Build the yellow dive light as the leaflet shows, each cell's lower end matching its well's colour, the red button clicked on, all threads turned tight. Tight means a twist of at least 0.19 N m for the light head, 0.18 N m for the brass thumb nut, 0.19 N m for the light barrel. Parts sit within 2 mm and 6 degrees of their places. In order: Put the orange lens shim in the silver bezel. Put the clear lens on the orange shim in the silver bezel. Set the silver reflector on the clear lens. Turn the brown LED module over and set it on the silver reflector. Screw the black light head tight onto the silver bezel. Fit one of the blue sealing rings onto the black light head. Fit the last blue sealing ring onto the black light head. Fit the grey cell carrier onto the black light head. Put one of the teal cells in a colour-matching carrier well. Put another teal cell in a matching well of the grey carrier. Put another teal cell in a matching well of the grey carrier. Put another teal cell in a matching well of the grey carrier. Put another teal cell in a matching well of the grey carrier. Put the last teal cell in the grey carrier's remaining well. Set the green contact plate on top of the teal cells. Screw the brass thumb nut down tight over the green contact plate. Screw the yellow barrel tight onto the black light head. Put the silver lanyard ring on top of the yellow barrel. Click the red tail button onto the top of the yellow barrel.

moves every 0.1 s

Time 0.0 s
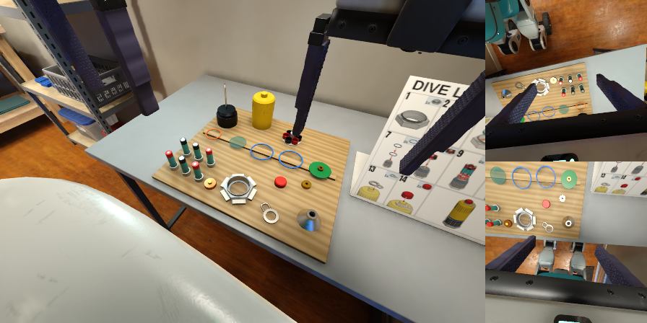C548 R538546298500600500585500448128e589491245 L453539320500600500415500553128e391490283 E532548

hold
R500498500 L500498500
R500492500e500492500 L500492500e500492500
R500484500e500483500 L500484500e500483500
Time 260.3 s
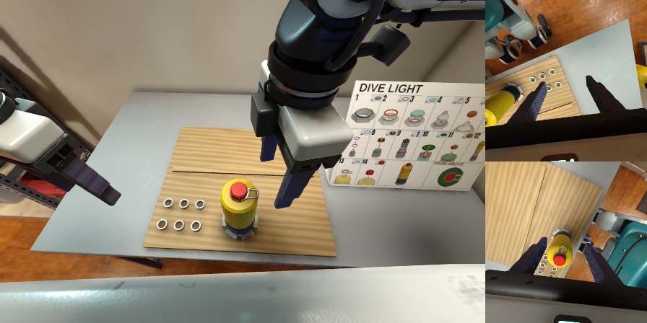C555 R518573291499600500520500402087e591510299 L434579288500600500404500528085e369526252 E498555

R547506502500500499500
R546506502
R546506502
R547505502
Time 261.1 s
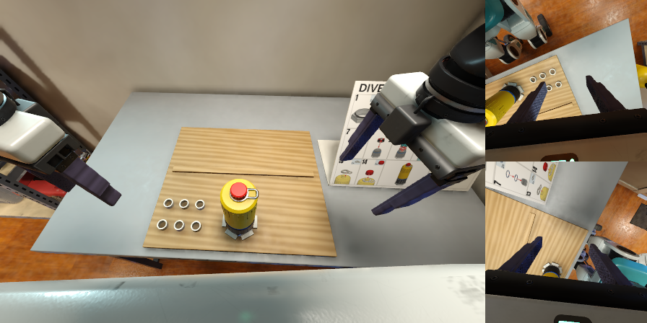C555 R559578293499600500520500402101e628523271 L434579288500600500404500528085e369526252 E498555

R528503501
R520503501
R510502501
R503500500
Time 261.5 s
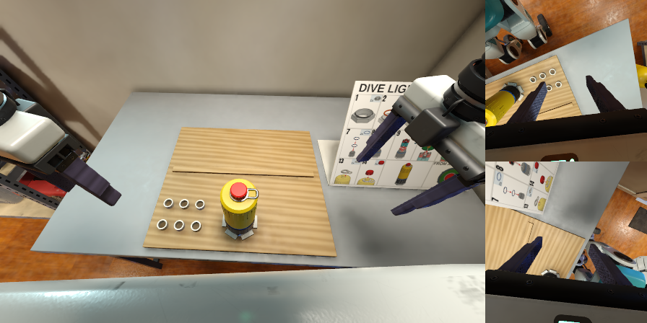C555 R566579293500600500520500402101e633527262 L434579288500600500404500528085e369526252 E498555

hold
R500500500
hold
hold
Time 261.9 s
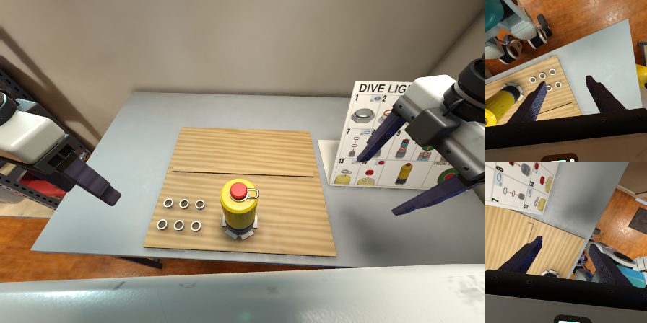C555 R566579293500600500520500402101e633527262 L434579288500600500404500528085e369526252 E498555

hold
hold
hold
hold
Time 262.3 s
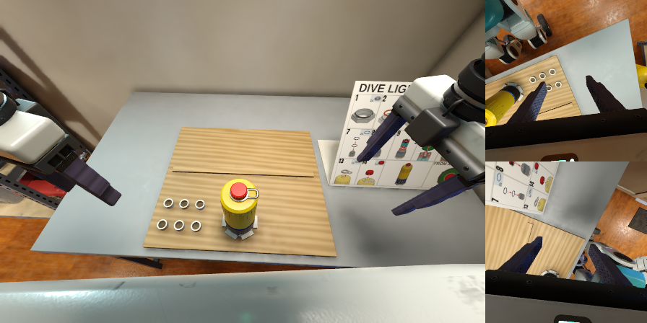C555 R566579293500600500520500402101e633527263 L434579288500600500404500528085e369526252 E498555

done
